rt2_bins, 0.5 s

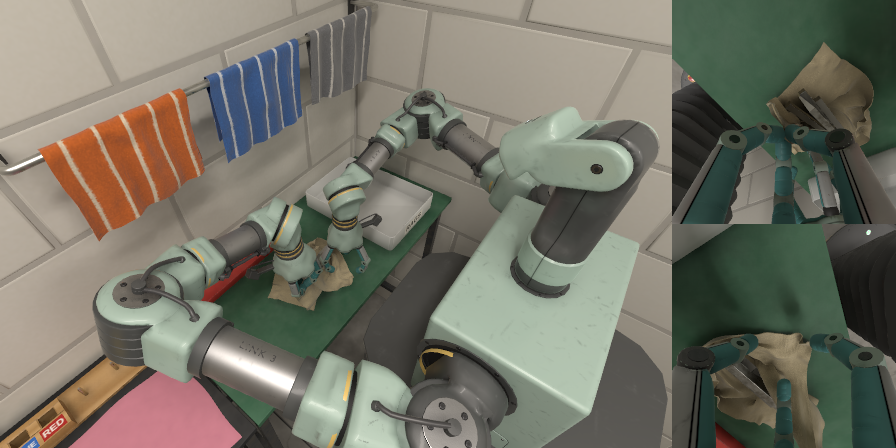R 415 -101 872, 0 0 -100, -58 82 0, 64, tips 0 -40 147, 35 20 147, -35 20 147. L 428 43 925, 0 -14 -99, 100 0 0, 0, tips 0 9 143, 5 -3 142, -5 -4 142. Base. Camera 49 362 1625, 45 -53 -72, -78 -62 -3

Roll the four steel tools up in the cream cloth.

0 129 127 132 128 128 128 140 128 128 128 128 128 128 128 128 128 128 128 128 128 128 128 207 128 128 128 128 128 128 128 128 128 128 128 128
